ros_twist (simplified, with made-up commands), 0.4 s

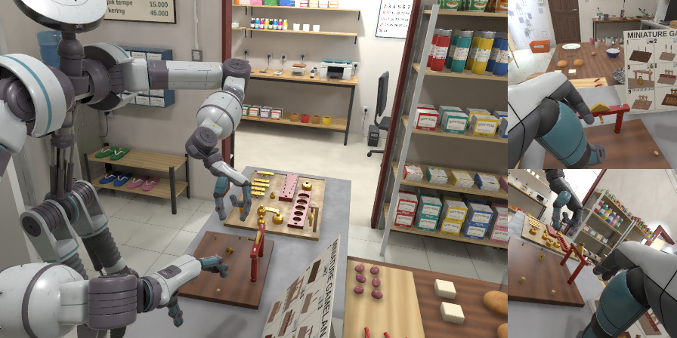R 620 -355 994, 22 43 -87, 37 79 49, 119, tips 21 -14 152, 30 130 154, 6 130 154. L 601 -54 1033, 13 -49 -86, -98 -17 -5, 23, tips 21 -28 153, 22 -89 155, 8 -54 93. Base. Camera 909 -969 1620, -24 88 -41, 96 28 4

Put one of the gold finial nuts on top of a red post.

right_twist: {linear: {x: 0.000, y: 0.000, z: 0.000}, angular: {x: 0.00, y: 0.00, z: 0.00}}
right_gripper: {position: 0.119}
right_thumb: {thumb_x: 0.000, thumb_y: 0.000, thumb_z: 0.000}
right_index: {index_x: 0.000, index_y: 0.000, index_z: 0.000}
right_middle: {middle_x: 0.000, middle_y: 0.000, middle_z: 0.000}
left_twist: {linear: {x: -0.019, y: 0.023, z: -0.081}, angular: {x: -0.46, y: 0.03, z: -0.54}}
left_gripper: {position: 0.015}
left_thumb: {thumb_x: 0.001, thumb_y: -0.009, thumb_z: -0.001}
left_index: {index_x: 0.002, index_y: 0.009, index_z: -0.001}
left_middle: {middle_x: 0.000, middle_y: 0.000, middle_z: 0.000}
cmd_vel: {linear: {x: 0.000, y: 0.000}, angular: {z: 0.000}}
